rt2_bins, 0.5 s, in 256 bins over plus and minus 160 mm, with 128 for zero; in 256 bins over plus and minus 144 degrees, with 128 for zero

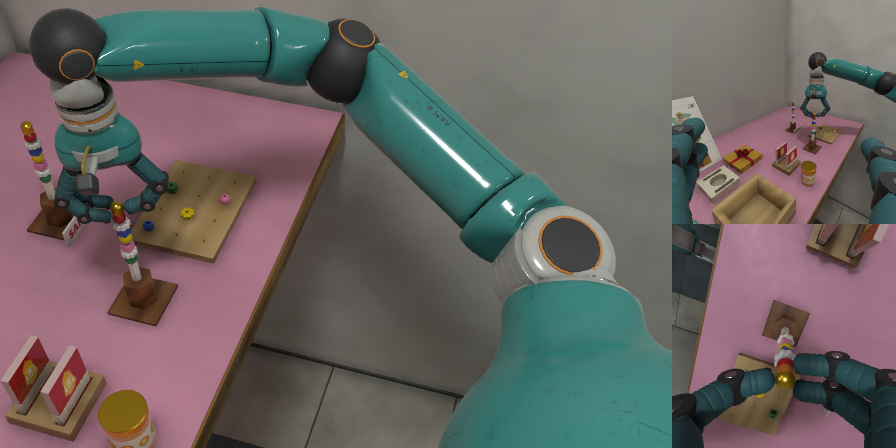R 598 -210 965, -1 0 -100, 92 39 -1, 13, tips 0 -16 129, 12 15 131, -12 14 131. L 399 274 1151, 61 -79 -7, -80 -60 -6, 126, tips 0 75 145, 12 -74 147, -12 -74 147. Base. Camera 162 346 1654, 20 -65 -73, -96 -29 0

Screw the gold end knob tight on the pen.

0 128 128 127 128 128 128 251 128 132 128 128 124 127 128 124 128 128 128 128 128 128 128 0 128 128 128 128 128 128 128 128 128 128 128 128
